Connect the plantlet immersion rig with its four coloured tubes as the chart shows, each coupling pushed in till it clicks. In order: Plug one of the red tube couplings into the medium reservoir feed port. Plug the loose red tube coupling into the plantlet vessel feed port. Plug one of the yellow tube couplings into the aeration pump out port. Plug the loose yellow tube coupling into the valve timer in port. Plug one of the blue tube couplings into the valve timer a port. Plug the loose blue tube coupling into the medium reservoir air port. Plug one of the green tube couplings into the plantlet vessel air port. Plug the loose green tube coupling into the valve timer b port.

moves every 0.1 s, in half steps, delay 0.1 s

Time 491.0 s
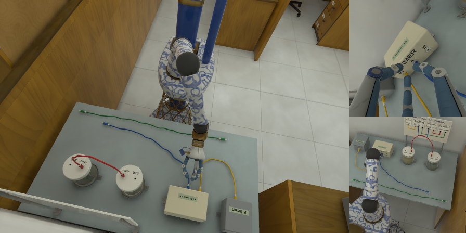C558 R539751319486551415492585553025t500480646i518511647m482510647e523646400

R495506504518442552500e477484512
R489510510520432561500e473482514
R484512519520422568500e470480515
R473516530522416573500e466478517
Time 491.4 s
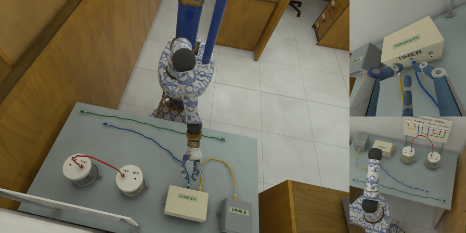C558 R539752319501559420442566548025t500480646i518511647m482510647e519642402

R459520541522408581500e465478519
R445524553523400583500e466478522
R427524564524396584500e467476524
R409522574528392586500e466476526
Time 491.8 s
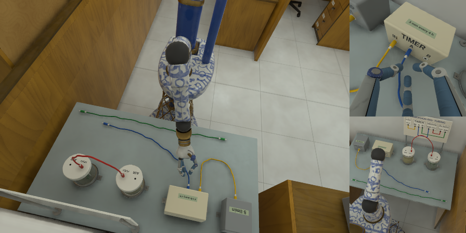C558 R529758330513577437401507488025t500480646i518511647m482510647e511637407

R393518583532390584500
R378514592537386583500
R360504598542386578500
R349492601547388574500e473478530
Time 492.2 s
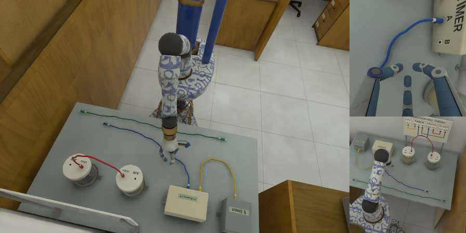C558 R510761346505591460440470426025t500480646i518510647m482510647e506633411

R344480603552394568500e481478528
R347468600558402563500
R347458597561408557500
R354448593564416549500
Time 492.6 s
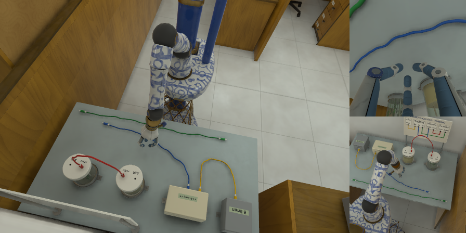C558 R473757370474596490532499405025t500480646i518510647m482510647e499627419

R366440585565428543500
R381436576563438540500
R398438563557450534500e493490516
R417442553552460526500e489492514
